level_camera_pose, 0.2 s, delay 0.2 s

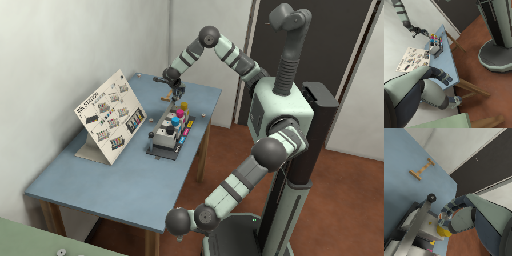R -17 889 1467, 0 100 0, 50 0 87, 14, tips 12 27 104, 20 52 105, 5 54 105, -8 36 47. L 18 853 616, 0 100 0, 8 0 -100, 39, tips 13 -14 105, 20 -65 105, 5 -65 105, -8 -34 56. Base. Camera 1864, 4 59 80, 100 -7 0
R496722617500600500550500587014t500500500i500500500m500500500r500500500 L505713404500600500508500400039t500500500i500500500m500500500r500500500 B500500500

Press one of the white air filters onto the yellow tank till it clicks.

R495728615500600500543500590000t501510497i499494498m500494497 L505713404500600500508500400038
